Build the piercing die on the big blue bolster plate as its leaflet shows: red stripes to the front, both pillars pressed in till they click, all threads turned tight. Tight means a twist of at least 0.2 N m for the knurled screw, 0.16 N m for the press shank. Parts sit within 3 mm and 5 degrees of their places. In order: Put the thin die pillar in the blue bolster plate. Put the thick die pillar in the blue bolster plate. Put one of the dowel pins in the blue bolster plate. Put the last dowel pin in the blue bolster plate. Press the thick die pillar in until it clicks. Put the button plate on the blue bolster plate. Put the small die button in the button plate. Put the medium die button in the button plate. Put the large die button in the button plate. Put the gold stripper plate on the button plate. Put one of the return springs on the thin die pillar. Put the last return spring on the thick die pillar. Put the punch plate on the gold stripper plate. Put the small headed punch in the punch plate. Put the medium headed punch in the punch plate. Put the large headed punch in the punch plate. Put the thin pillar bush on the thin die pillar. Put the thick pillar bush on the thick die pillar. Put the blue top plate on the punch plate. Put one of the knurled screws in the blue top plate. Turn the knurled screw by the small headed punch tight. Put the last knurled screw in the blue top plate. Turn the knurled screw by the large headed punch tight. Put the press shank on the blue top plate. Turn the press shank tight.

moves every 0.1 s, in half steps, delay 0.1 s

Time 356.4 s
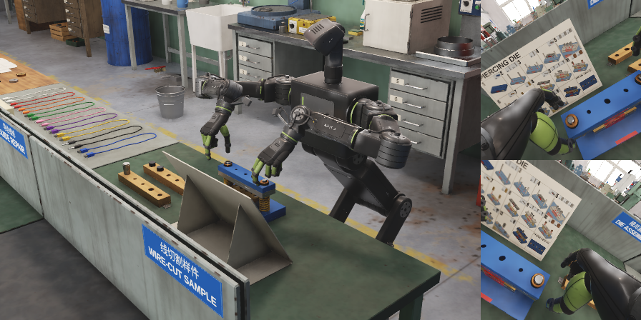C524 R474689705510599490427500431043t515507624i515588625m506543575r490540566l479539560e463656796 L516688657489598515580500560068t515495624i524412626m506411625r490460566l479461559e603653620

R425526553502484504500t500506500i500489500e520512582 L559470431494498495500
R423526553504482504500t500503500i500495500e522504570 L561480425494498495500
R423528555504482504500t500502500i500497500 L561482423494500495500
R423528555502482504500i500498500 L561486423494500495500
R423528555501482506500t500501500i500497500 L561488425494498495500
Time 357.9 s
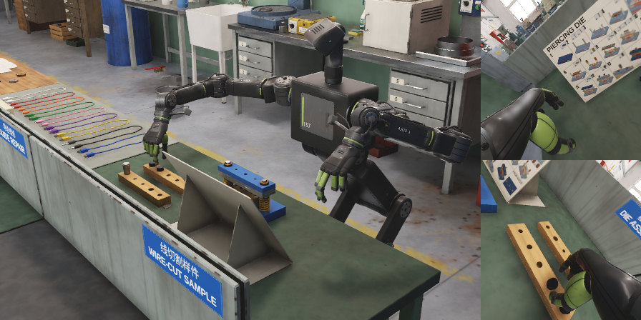C524 R418711744500600500462500407026t515518625i515575625m506544574r490540566l478539560e474664825 L559676603500600500578500563068t515495624i524412626m506411625r490460566l479461559e648655629

L502498500
hold
hold
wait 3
R502506500
R502518500500500502500
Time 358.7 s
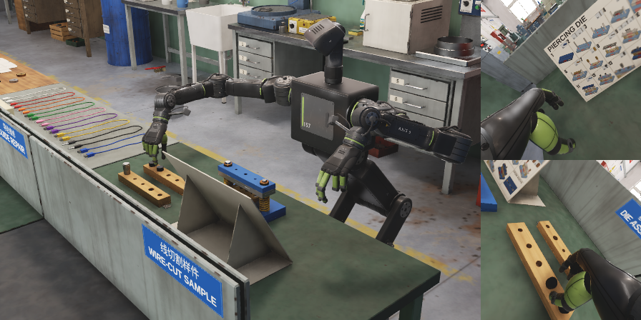C524 R418711744500600500463500407026t515518625i515575625m506544574r490540566l478539560e473664825 L559676603500600500578500563068t515495624i524412626m506411625r490460566l479461559e649656630

R502526500e500500500
R502526500
R500518500
R502512502
R502504500
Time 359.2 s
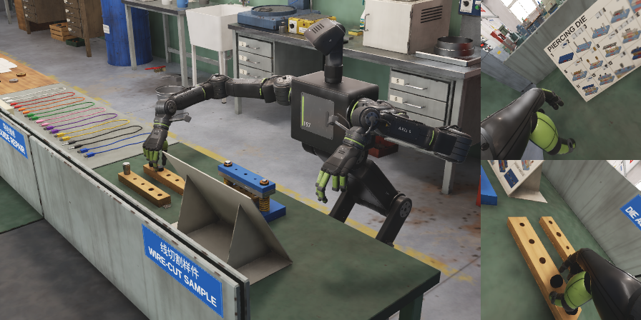C524 R418718743500600500463500407026t515518625i515575625m506544574r490540566l478539560e473665825 L559676603501600500578500563068t515495624i524412626m506411625r490460566l479461559e649655630

hold
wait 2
Rt500507500i500495500
hold
Rt500506500i500495500
Rt500505500i500495500
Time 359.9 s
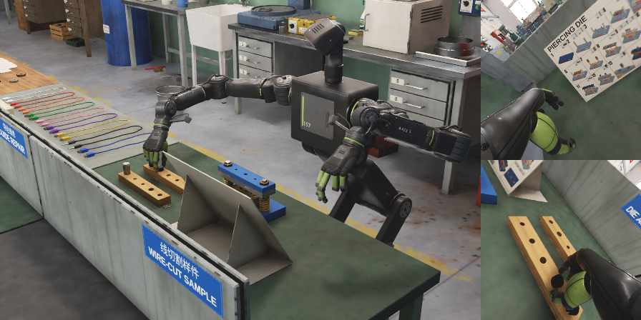C524 R418718743500600500463499407018t515524625i515571625m506543574r490540566l478539560e473665825 L559676603500600500578500563068t515495624i524412626m506411625r490460566l479461559e649655630

Rt500505500i500495500
Rt500505500i500495500
Rt500505500i500495500
Rt500503499i500497499
Rt501507498i501493498m500500498r500500498l501500498
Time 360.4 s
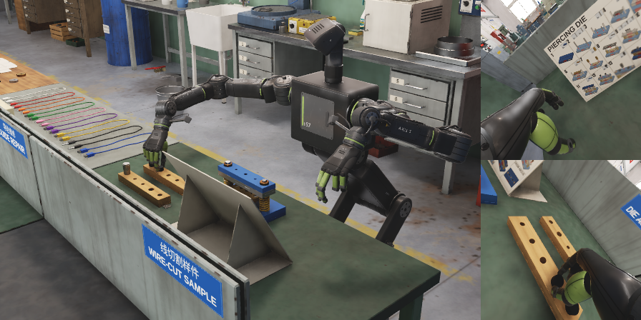C524 R418718743499600500463499407011t515529625i515566626m506543574r490540566l478539560e473665825 L559676603500600500578500563068t515495624i524412626m506411625r490460566l479461559e649655630

Rt501511496i501489496m500500497r500500497
Ri501489497m500500497r500500497l501500497
Rt501512497i502488497m500500497r500500497
Ri502489497m500500497r500500497l500500498
Rm500500497r500500497l500500498
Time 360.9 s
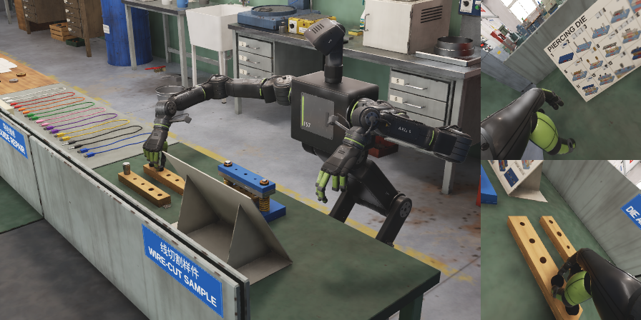C524 R418718743500600500463499407010t515529624i516565625m506544570r490540562l479539556e473665825 L559676603500600500578500563068t515495624i524412626m506411625r490460566l479461559e649655630

Rm500500497r500500497l500500498
R502490502
R502476502m500500497r500501497l500501498
R502460500
R502446500m500500497l500501498
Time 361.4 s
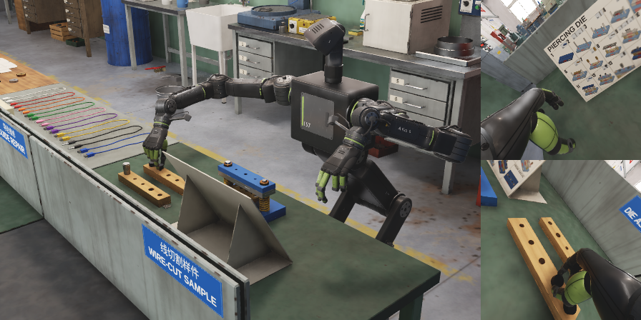C524 R418714743499600500463499407010t515529624i516565625m506544565r490541558l479540553e473664825 L559676603500600500578500563068t515495624i524412626m506411625r490460566l479461559e649655630

R511444495502498500500m500501498r499501499
R526448482502494500500
R546454464500490500500m500501499r500501499l500501499
R565456448500486500500
R578458439500484500500e488486481
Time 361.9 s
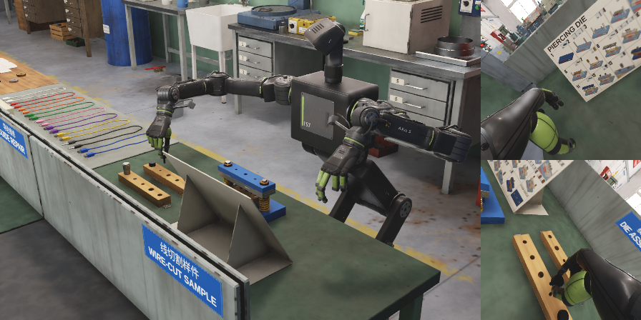C524 R427700736499600500470500405010t515529624i516565625m506545563r490542556l478541551e472661823 L559676603500600500578500563068t515495624i524412626m506411625r490460566l479461559e649655630

R582460435500482498500r499501499
R582464435500482498500
R582466435500482500500
R582466435500482500500
R582466435500482500500
